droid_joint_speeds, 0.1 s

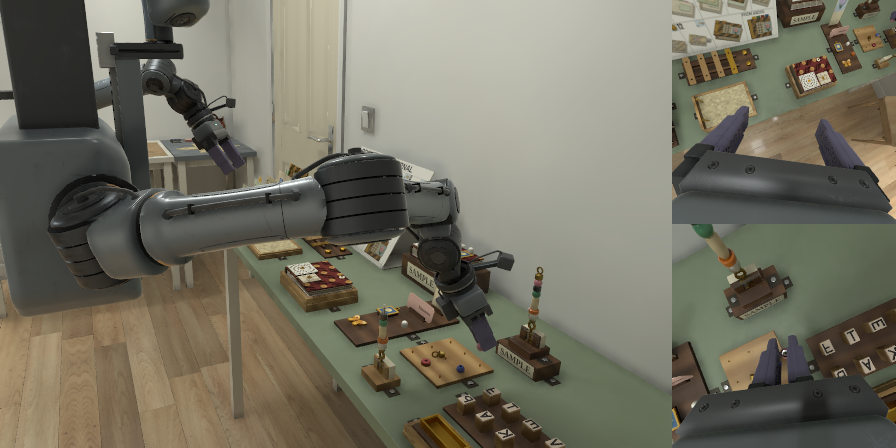R joints 110 41 -120 92 -61 -12 -25, 641 -301 82, 46 -13 -88, -27 -96 0, 15. L joints 58 110 -28 132 -66 29 -75, 369 386 279, 48 -33 -81, -50 -86 5, 94. Torso joints 379. Base. Camera 35 -955 572, 40 86 -31, 91 -42 2

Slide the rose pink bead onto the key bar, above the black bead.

[0.33, 0.32, 0.15, 0.79, -0.25, 0.02, -0.02, 0.88, 0.00, 0.00, 0.00, 0.00, 0.00, 0.00, 0.00, 0.00, 0.000, 0.000, 0.000, 0.00]
